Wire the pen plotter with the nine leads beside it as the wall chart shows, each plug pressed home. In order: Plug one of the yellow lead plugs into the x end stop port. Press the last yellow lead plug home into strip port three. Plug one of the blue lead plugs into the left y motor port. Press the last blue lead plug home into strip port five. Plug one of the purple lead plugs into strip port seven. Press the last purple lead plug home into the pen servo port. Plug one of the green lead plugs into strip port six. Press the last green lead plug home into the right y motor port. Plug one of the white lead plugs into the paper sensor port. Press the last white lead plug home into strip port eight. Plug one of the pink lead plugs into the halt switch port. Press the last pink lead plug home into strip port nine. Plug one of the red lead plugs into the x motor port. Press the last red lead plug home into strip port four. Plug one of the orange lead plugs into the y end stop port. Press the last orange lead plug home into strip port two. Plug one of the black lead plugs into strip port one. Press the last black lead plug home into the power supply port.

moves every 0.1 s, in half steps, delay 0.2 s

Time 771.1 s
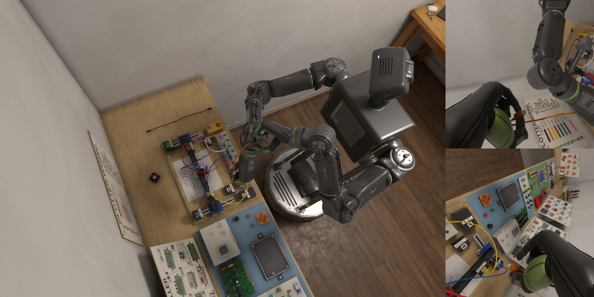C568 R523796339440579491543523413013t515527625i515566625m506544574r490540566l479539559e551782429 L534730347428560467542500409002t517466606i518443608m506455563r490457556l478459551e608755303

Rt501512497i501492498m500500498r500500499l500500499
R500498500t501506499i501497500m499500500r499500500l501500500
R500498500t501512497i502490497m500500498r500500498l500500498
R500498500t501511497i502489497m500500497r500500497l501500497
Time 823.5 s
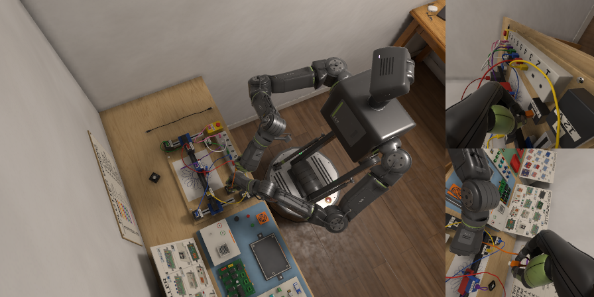C568 R526779348442580515493514401000t514537624i516559625m507545562r490543556l478542551e550773429 L520842341444579474539497408000t514458625i516447626m507455563r490457556l478459551e623810302

L508524498
hold
L505524495498500494500
hold
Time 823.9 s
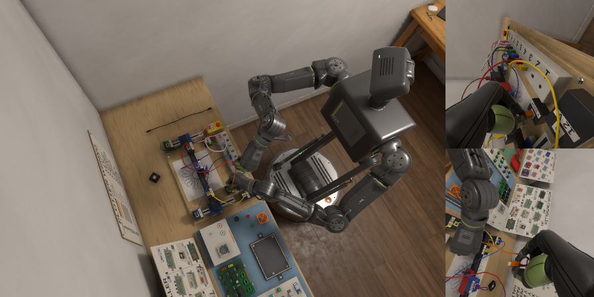C568 R526779348442580515493514401000t514537624i516559625m507545562r490543556l478542551e550773429 L520842341444579474539497408000t514458625i516447626m507455563r490457556l478459551e623810302

L508524498
hold
L505524496
hold
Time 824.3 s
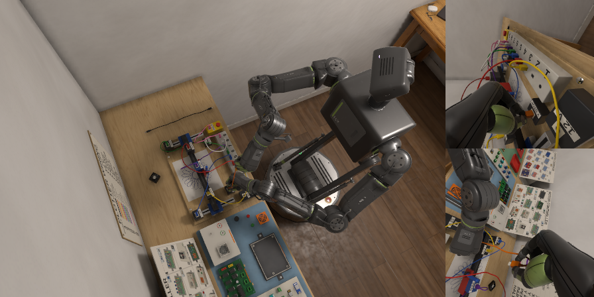C568 R526779348442580515493514401000t514537624i516559625m507545562r490543556l478542551e550773429 L520842341444579474539497408000t514458625i516447626m507455563r490457556l478459551e623810302

hold
hold
L503516497t502488496i502513495
L503510497t502487495i502514495
L502506499t502493497i502509497m500501503r500501502l500501501
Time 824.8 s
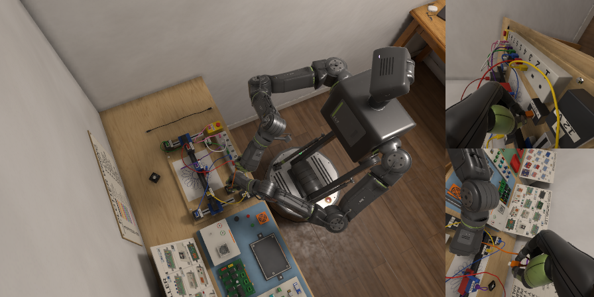C568 R526779348442580515493514401000t514537624i516559625m507545562r490543556l478542551e550773429 L520842342444579474539497408000t514458625i516447626m507455563r490457556l478459551e623810302

L500502500t501503499i500499499m500502507r500501504l500501503
L500500500t501509500i499491500m500500508r500501506l501502507
L504498499t501509500i499490500m500501508r500501505l501501505
L511488503t501509500i499489500m500500506r500500502
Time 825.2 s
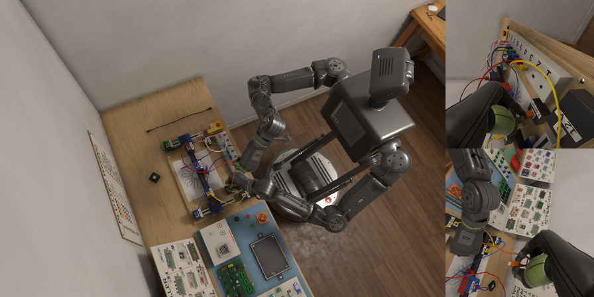C568 R526779348442580515493514401000t514537624i516559625m507545562r490543556l478542551e550773429 L520842342445580474539496408000t514460624i517448626m507456566r490458558l478459552e622810302

L519476507501500502500t500504500i499490500r500500502l500500502
L529462508503500503500t500501500i499495500r500500502
R504498505 L540456503504498505500i499500500l500500502
R504502513499496498500 L551448496503498510500i500503500r500500502
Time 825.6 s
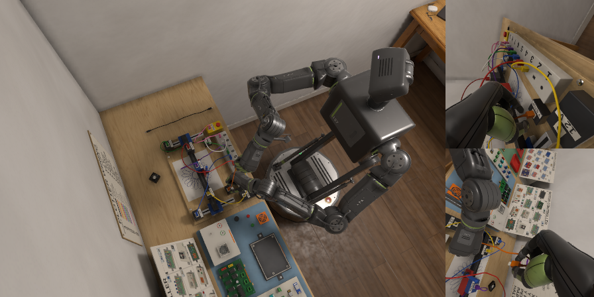C568 R526779348442580515493514401000t514537624i516559625m507545562r490543556l478542551e550773429 L522840342446580474539496408007t515469624i516437625m507456574r490459562l479461557e623810301

R503508524499492498500 L560444485501498510500
R502512537499488498500 L571446470498498509500r500501501
R504514545499486496500 L577450456497498505500r500501501
R504520553498484494500 L577460450499498502500
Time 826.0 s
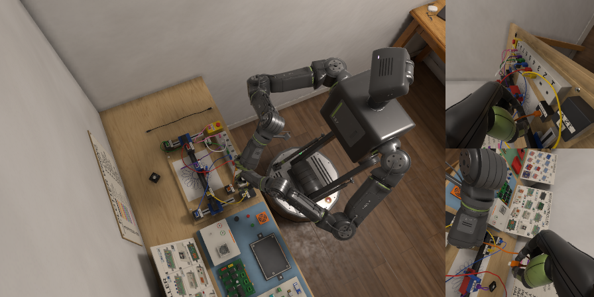C568 R526780350442580514496514401000t514537624i516559625m507545562r490543556l478542551e549774432 L532830341441577475540500408007t515469624i515437625m507456575r490459565l478461559e631810294

R504526559496482495500 L571466449
R506536565495480495500 L560474454498500501500
R506542567495478495500 L551480461
R509550564493476496500 L541484470
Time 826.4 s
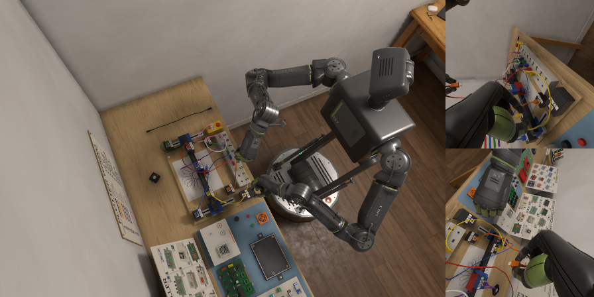C568 R526785361444582506508512401000t514537624i516559625m507545562r490543556l478542551e548780445 L548821331439574473541501409007t515469624i515438625m507456575r490460566l478461559e645806283

R511556555491478498500t503511496 L531486479
R514566542491480498500 L517492487
R514570529491480498500
R516574514492482500500
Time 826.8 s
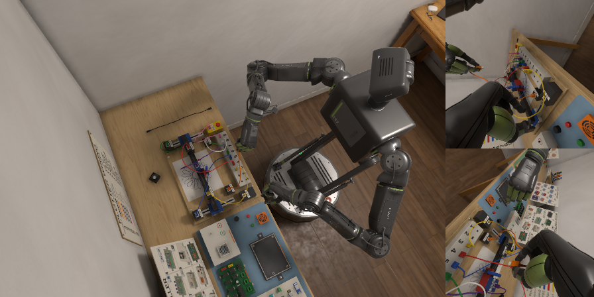C568 R528796373446584491525506403000t514537624i516559625m507545562r490543556l478542551e553790464 L557817324439574473541500409007t515469624i515438625m507456575r490460566l478461559e656802277

R516574498494486500500
R514568475496488499500
R512556455498492501500
R510550445
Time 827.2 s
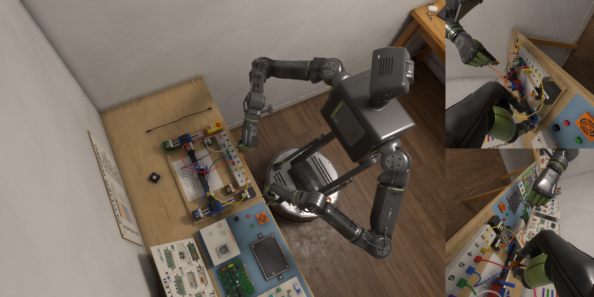C568 R531812376448583480537501407000t515537624i516559625m507545562r490543556l478542551e559800474 L557817323439574472541500409007t515469624i515438625m507456575r490460566l478461559e656802277

R507548444498498499500
R504550455 L502498501
R502550470
R503548482
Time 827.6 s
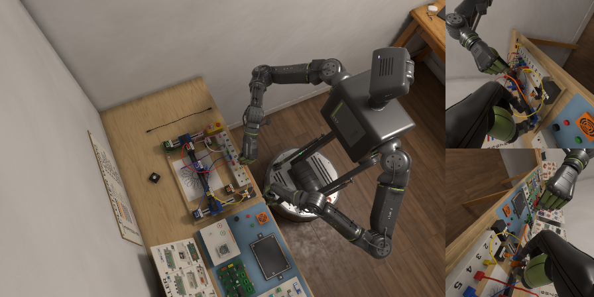C568 R533824365449583476541499409000t515537624i516559625m507545562r490543556l478542551e560806467 L557817323439574472541500409007t515469624i515438625m507456575r490460566l478461559e656802277

R503542489
R502534493
R501526498
R502514499
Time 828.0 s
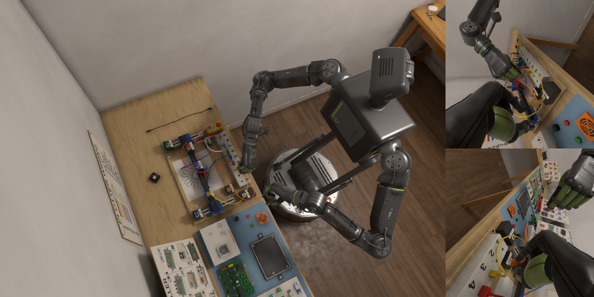C568 R533834360450583476541498409000t515537624i516559625m507545562r490543556l478542551e562811463 L557817323439574472541500409007t515469624i515438625m507456575r490460566l478461559e656802277

hold
hold
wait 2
R500496500
hold
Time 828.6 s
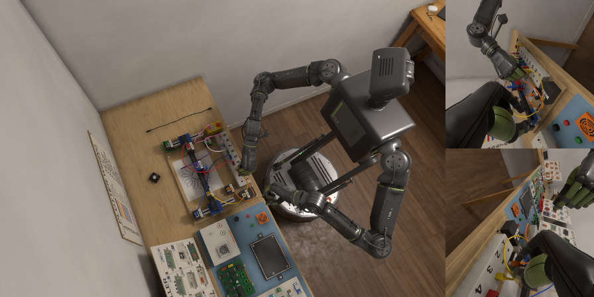C568 R533838359450583476541498409000t515537624i516559625m507545562r490543556l478542551e563813463 L557817323439574472541500409007t515469624i515438625m507456575r490460566l478461559e656802277

R501496502
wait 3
R502500499
R502504499
R504508499502500501500
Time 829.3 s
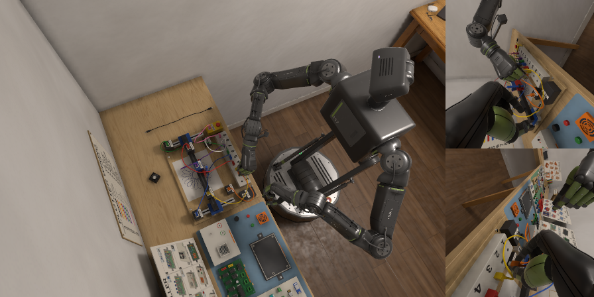C568 R533838359450583476541498409000t515537624i516559625m507545562r490543556l478542551e563813463 L557817323439574472541500409007t515469624i515438625m507456575r490460566l478461559e656802277

R504508501502498501500
R504508501502498501500
R504508501
R504508499
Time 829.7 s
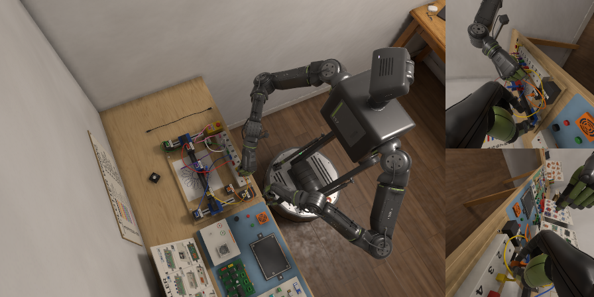C568 R534839359449583476542500409000t515537624i516559625m507545562r490543556l478542551e563813462 L557817323439574472541500409007t515469624i515438625m507456575r490460566l478461559e656802277

R502506499501498502500
hold
R501500502
hold
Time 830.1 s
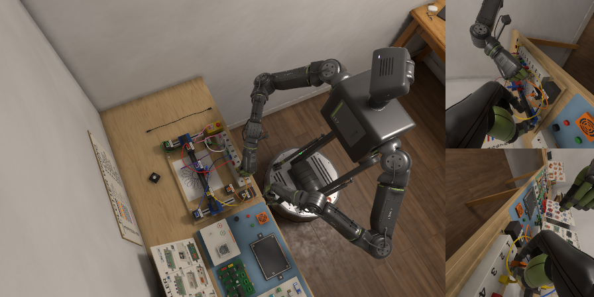C568 R534841359448582477543501410000t515537624i516559625m507545562r490543556l478542551e564814462 L557817323439574472541500409007t515469624i515438625m507456575r490460566l478461559e656802277

hold
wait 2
R501500502501502498500t502513496i502487495
R501502502501504496500t502514495i502486495
R500504500
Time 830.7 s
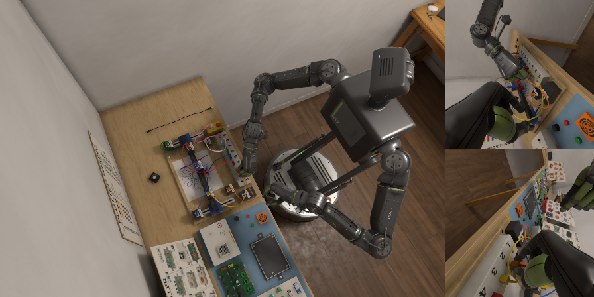C568 R534841359448582477543501410000t515537624i516559625m507545562r490543556l478542551e564814462 L557817323439574472541500409007t515469624i515438625m507456575r490460566l478461559e656802277

R501506502
R501506502498502501500
R501506502
R501508502
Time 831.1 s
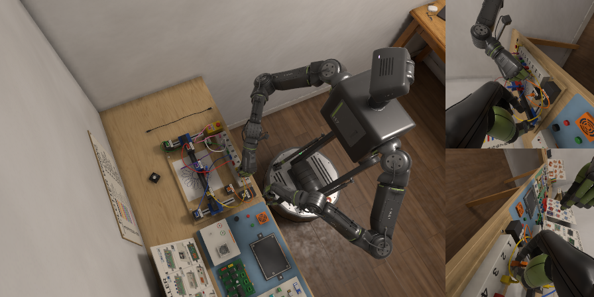C568 R534842359450584478541501409000t514537624i516559625m507545562r490543556l478542551e564814462 L557817323439574472541500409007t515469624i515438625m507456575r490460566l478461559e656802277

R499508502499502498500
hold
hold
R501506504
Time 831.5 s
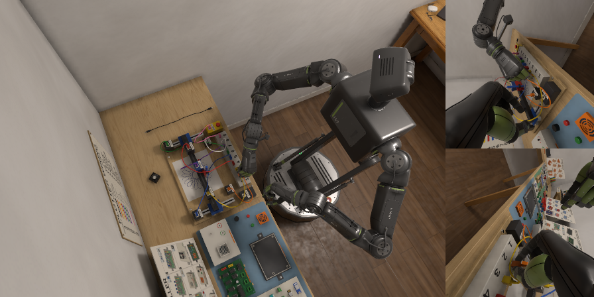C568 R534843359449583478540500408000t513538623i516559625m507545562r490543556l478542551e564815462 L558817323439574472541500409007t515469624i515438625m507456575r490460566l478461559e656802277

hold
hold
hold
R501506504t504515495i503484494
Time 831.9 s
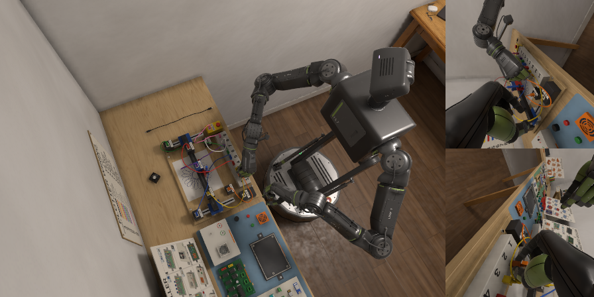C568 R534843359449583478539499408000t513538623i516559625m507545562r490543556l478542551e565815462 L557817323439574472541500409007t515469624i515438625m507456575r490460566l478461559e656802277

R501508504500502500500t504516495
R502510506
R502512506499502498500
R502512506499502498500
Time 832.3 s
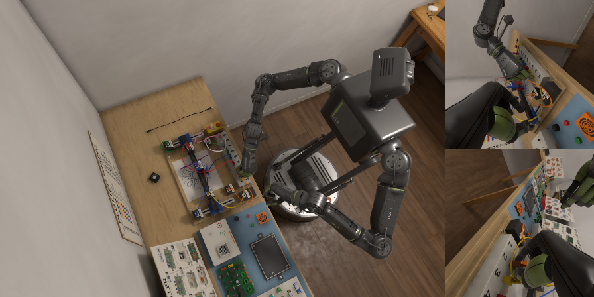C568 R534843359449583477539499408000t513538623i516559625m507545562r490543556l478542551e565815462 L557817323439574472541500409007t515469624i515438625m507456575r490460566l478461559e656802277

R500514506
R500514506502502499500
hold
hold
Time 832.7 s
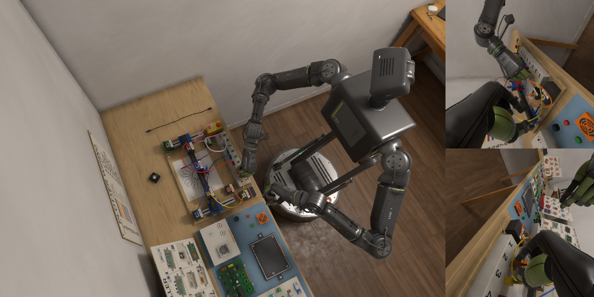C568 R534843359449583477538497408000t512539623i516560625m507545562r490543556l478542551e565816463 L558817323439574472541500409007t515469624i515438625m507456575r490460566l478461559e656802277

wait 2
R499512504
hold
R502512506
hold
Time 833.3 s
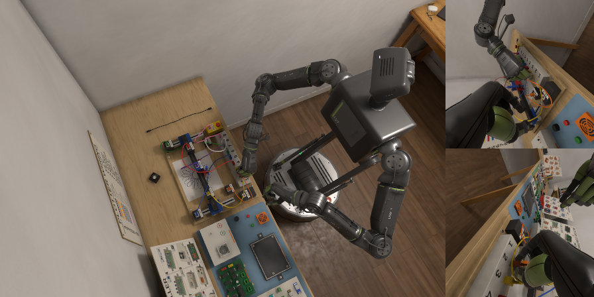C568 R534843359449583477537498407000t512539623i516560625m507545562r490543556l478542551e565816463 L558817323439574472541500409007t515469624i515438625m507456575r490460566l478461559e656802277

R500512506
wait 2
R500514506
R498516509
hold
R496514509501502498500
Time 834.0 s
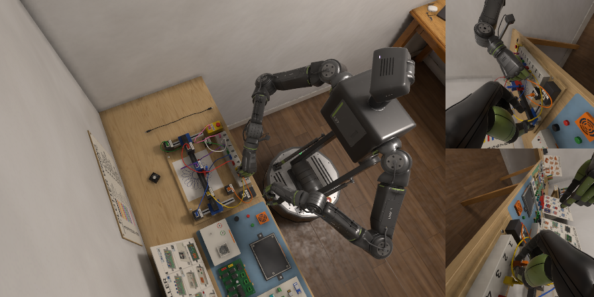C568 R534843359449583477537498407000t512539623i516560625m507545562r490543556l478542551e565816463 L558817323439574473541500409007t515469624i515438625m507456575r490460566l478461559e656802277

R497514511
R499514511
R498514509
R498514507
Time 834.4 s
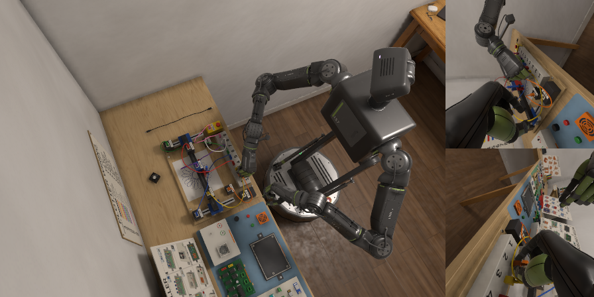C568 R534843359449583477537497407000t512540623i516561625m507545563r490543556l478542551e566816463 L558817323439574472541500409007t515469624i515438625m507456575r490460566l478461559e656802277

hold
R500514508
hold
R498514509
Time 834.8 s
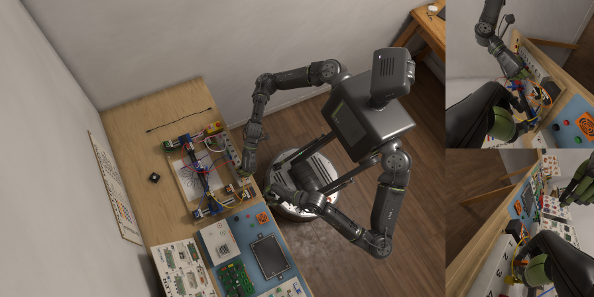C568 R534843359449583477537497407000t512540623i516561625m507545563r490543556l478542551e566816463 L558817323439574472541500409007t515469624i515438625m507456575r490460566l478461559e656802277

hold
hold
R498508507504498501500
R499502504506496500500t505512495
R499498502506496500500i502483495
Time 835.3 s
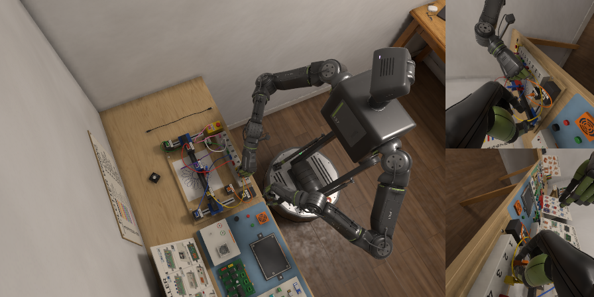C568 R534843359449583477537497407000t512540623i516561625m507545563r490543556l478542551e566816464 L558817323439574473541500409007t515469624i515438625m507456575r490460566l478461559e656802277

R500494500504496501500
R500492500502496501500t503512496i502484495
R502490499502496501500t503512496
hold
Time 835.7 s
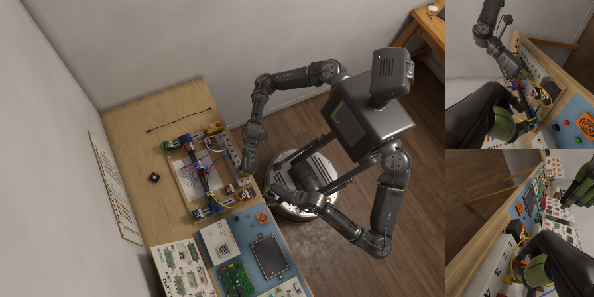C568 R534843359449583478540500408000t514539623i515560626m507545562r490543556l478542551e564815462 L557817323439574473541500409007t515469624i515438625m507456575r490460566l478461559e656802277

hold
hold
R502498501493500498500
R503498503488500495500
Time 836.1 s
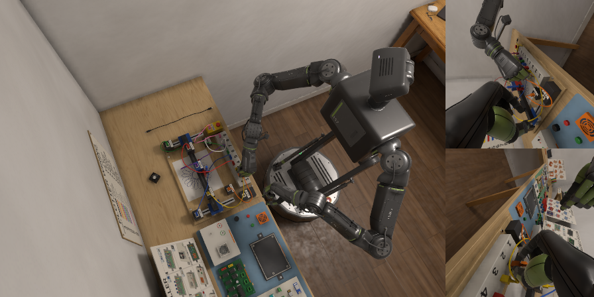C568 R534842359449583478541501409000t514538624i516560626m507545562r490543556l478542551e564814462 L557817323439574472541500409007t515469624i515438625m507456575r490460566l478461559e656802277

R504498505491500496500
hold
hold
hold
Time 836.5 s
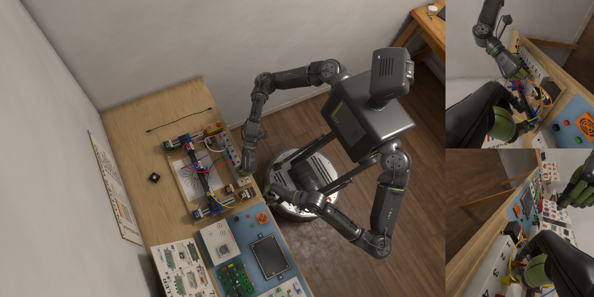C568 R534842359451583473541495409000t514538624i516560626m507545562r490543556l478542551e565815464 L557817323439574472541500409007t515469624i515438625m507456575r490460566l478461559e656802277

hold
hold
hold
R502500499
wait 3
R501498504
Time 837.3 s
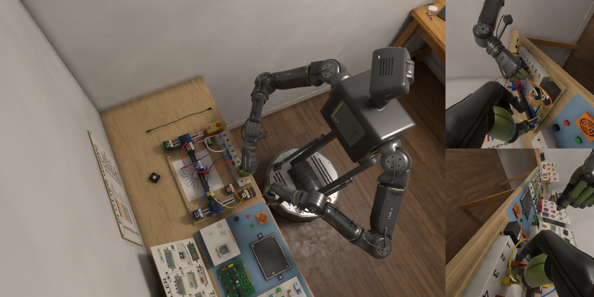C568 R534842359451583473541495409000t514538624i516560626m507545562r490543556l478542551e565815464 L557817323439574472541500409007t515469624i515438625m507456575r490460566l478461559e656802277

hold
hold
R501498502
hold
hold
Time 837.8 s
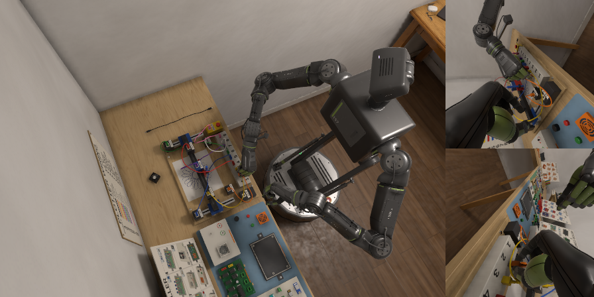C568 R534842359451583473541495409000t514538624i516560626m507545562r490543556l478542551e565815464 L557817323439574472541500409007t515469624i515438625m507456575r490460566l478461559e656802277

hold
Rt503514495i503484494
hold
R501500502
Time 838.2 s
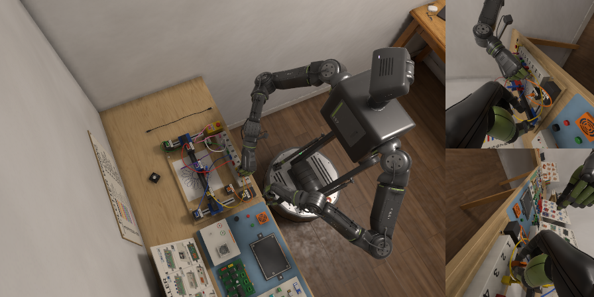C568 R534842359451583473541495409000t514538624i516560626m507545562r490543556l478542551e565815464 L557817323439574472541500409007t515469624i515438625m507456575r490460566l478461559e656802277

R501502502
R502504501499502498500
R503506503498504499500
R501506504
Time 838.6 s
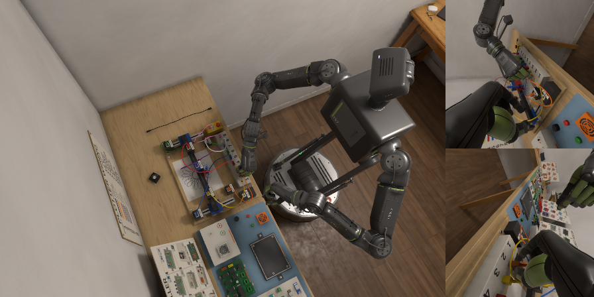C568 R534842359451583473541495409000t514538624i516559626m507545562r490543556l478542551e565815464 L557817323439574472541500409007t515469624i515438625m507456575r490460566l478461559e656802277

R501506502
R499506502
hold
hold
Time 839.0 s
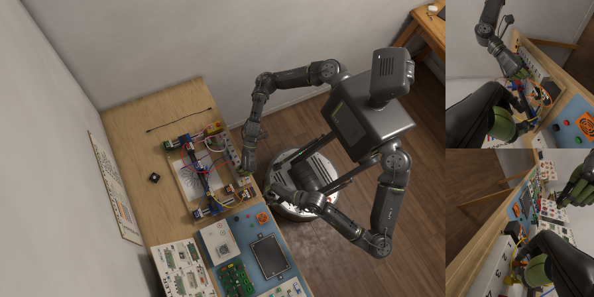C568 R534843359451583473540493408000t513538623i516559626m507545562r490543556l478542551e566816465 L558817323439574472541500409007t515469624i515438625m507456575r490460566l478461559e656802277

R501506502
hold
hold
R501504502
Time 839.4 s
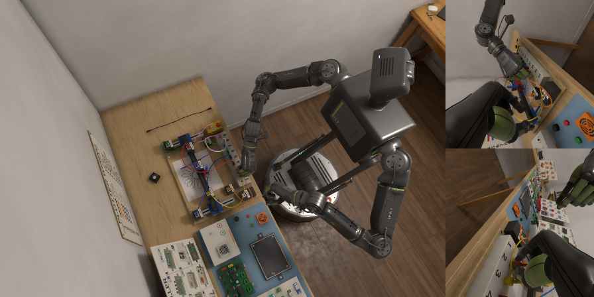C568 R534843359451583473540493408000t513538623i516559626m507545562r490543556l478542551e566816465 L557817323439574472541500409007t515469624i515438625m507456575r490460566l478461559e656802277

R502504501
hold
hold
R501504502
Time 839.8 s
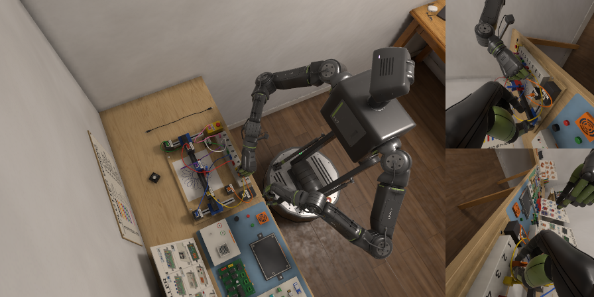C568 R534843359451583473540493408000t513538623i516559626m507545562r490543556l478542551e566816464 L557817323439574472541500409007t515469624i515438625m507456575r490460566l478461559e656802277

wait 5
R501500502502498499500
R502496501502496501500
R500496500
hold
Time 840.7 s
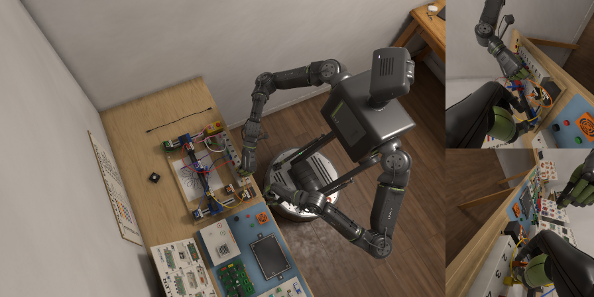C568 R534843359451583473540494409000t513538623i516559626m507545562r490543556l478542551e566815464 L557817323439574472541500409007t515469624i515438625m507456575r490460566l478461559e656802277

hold
hold
R503496503493500498500
R502496506485500498500
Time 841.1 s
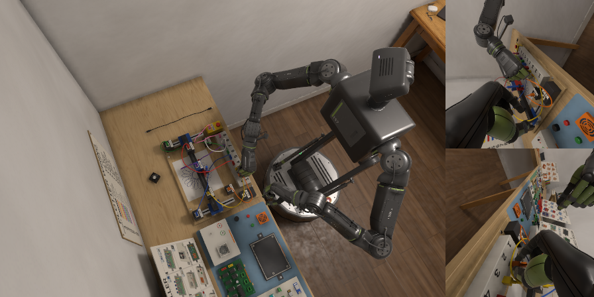C568 R534842359451583473541495409000t513538623i516559626m507545562r490543556l478542551e565815464 L557817323439574472541500409007t515469624i515438625m507456575r490460566l478461559e656802277

hold
R501498504496500499500
hold
hold
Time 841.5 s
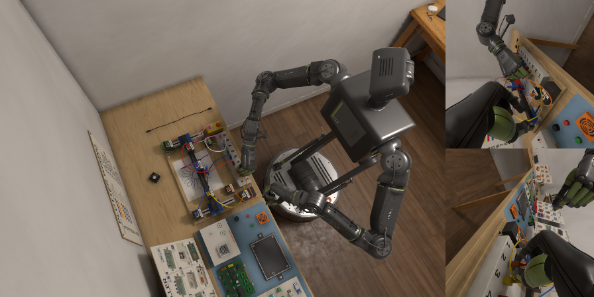C568 R534842359452582468541488410000t513538623i516559626m507545562r490543556l478542551e567816467 L557817323439574472541500409007t515469624i515438625m507456575r490460566l478461559e656802277

hold
R501498498504510499500
R501496496505518496500
R501496498503514497500
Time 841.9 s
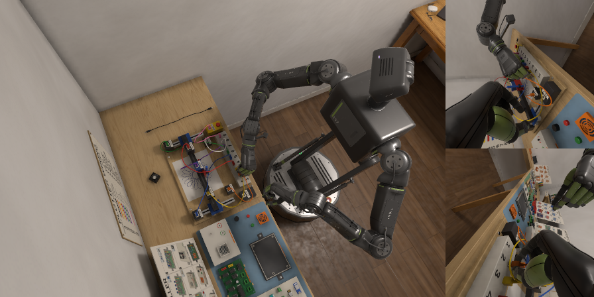C568 R534842359453582467541488410000t513538623i516559626m507545562r490543556l478542551e567816467 L557817323439574472541500409007t515469624i515438625m507456575r490460566l478461559e656802277

hold
hold
R502500501
hold
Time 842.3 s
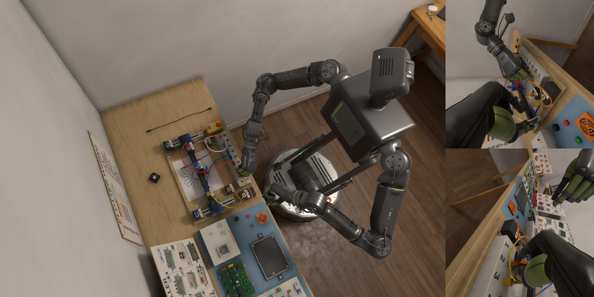C568 R534842359451583474533490406000t513538623i516559626m507545562r490543556l478542551e567817465 L557817323439574472541500409007t515469624i515438625m507456575r490460566l478461559e656802277

R502502501
hold
R501504502
R501504502
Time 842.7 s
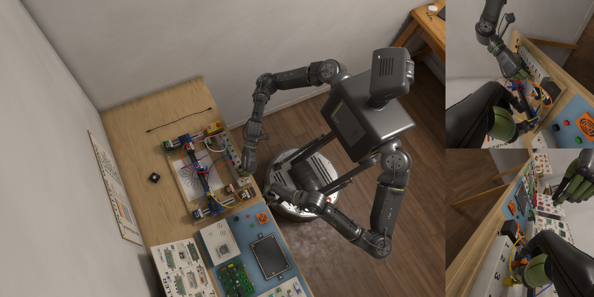C568 R534842359451583474533489406000t513538623i516559626m507545562r490543556l478542551e567817465 L557817323439574472541500409007t515469624i515438625m507456575r490460566l478461559e656802277

hold
hold
hold
R501504502t504516494i502483493
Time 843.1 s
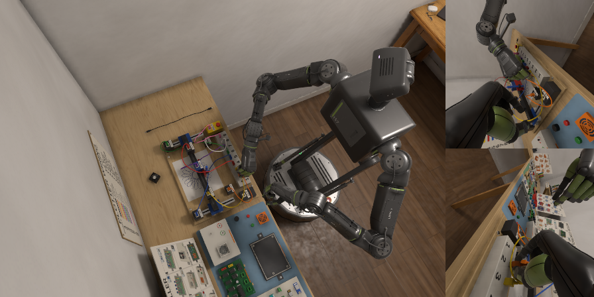C568 R534843359451583473533489406000t513538623i516559626m507545562r490543556l478542551e567817465 L557817323439574472541500409007t515469624i515438625m507456575r490460566l478461559e656802277

R501508504500502500500i502482493
R500510506498504499500
R500512506497506497500
R499514504
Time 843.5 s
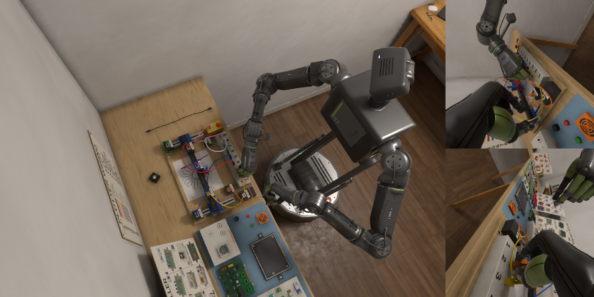C568 R534843359451583474532489406000t512538623i516559625m507545562r490543556l478542551e567818465 L557817323439574472541500409007t515469624i515438625m507456575r490460566l478461559e656802277

R499514504499504498500
hold
hold
hold
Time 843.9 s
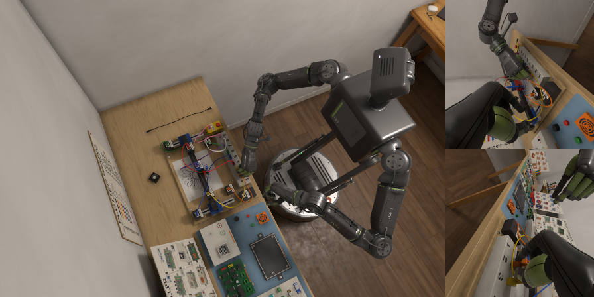C568 R534843359451583473529486405000t511539623i516559625m507545562r490543556l478542551e569819465 L558817323439574472541500409007t515469624i515438625m507456575r490460566l478461559e656802277

R500512506
R499512504
hold
hold
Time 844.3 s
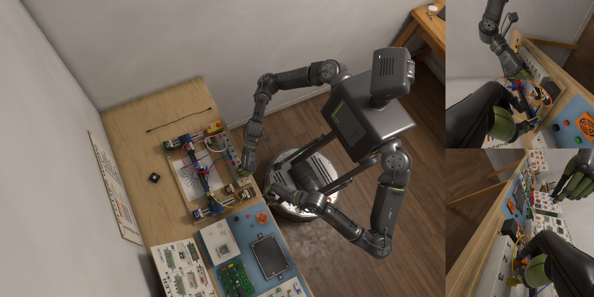C568 R534843359451583473529486405000t511539623i516559625m507545562r490543556l478542551e569819466 L558817323439574472541500409007t515469624i515438625m507456575r490460566l478461559e656802277

hold
hold
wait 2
R499514504
R500518506
